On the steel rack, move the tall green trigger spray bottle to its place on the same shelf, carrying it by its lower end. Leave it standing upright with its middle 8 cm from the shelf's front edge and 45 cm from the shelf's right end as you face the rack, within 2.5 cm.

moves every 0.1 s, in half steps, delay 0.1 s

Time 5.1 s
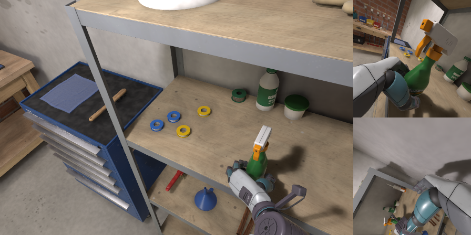C546 R566607226478513597593533516119t521486652i530630654m506630655e513686117 L547669353545558568583500445054t522480653i530405655m506405655e465709260

Lt499497500i501500500m500505500
Lt499497500i500499500m500499500
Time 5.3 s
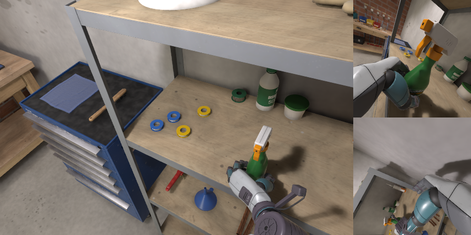C546 R566607226478513597593533516119t521486652i530630654m506630655e513686117 L547669353545558568583500445050t522478653i530408655m506407655e465709260

Lt500492499i500506499m500502499
Lt502478496i499516497m500508498
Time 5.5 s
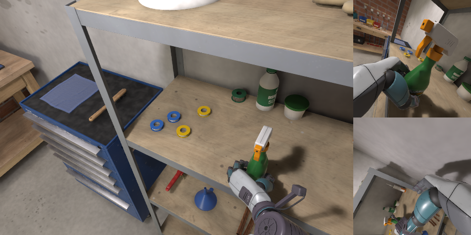C546 R566607226478513597593533516119t521486652i530630654m506630655e513686117 L547669353545557568583500444049t521477653i530407655m506408655e465709260

Lt503465491i500525494m500514496
Lt503463489i500525493m500514496
L500496500t504461488i500526493m500515496
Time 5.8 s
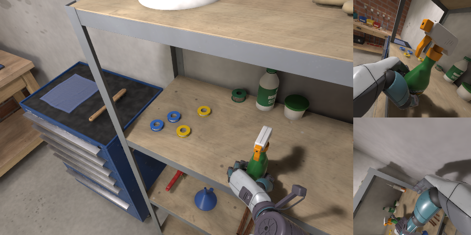C546 R566607226478513597593533516119t521486652i530630654m506630655e513686117 L547669353545558568583500445045t522475653i530410654m506409654e465709260

L497484502
L494470506
